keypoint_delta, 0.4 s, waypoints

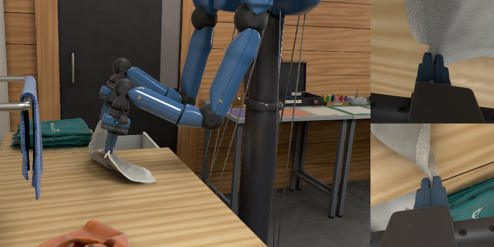R -327 400 1738, -33 94 -11, -89 -35 -30, 4. L -254 452 1454, -23 97 -7, 95 24 18, 5. Base. Camera 1384, 1 23 97, 100 -4 0

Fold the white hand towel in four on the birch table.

R512489476490497496498498499 L540457479470493491482491489 B500500500
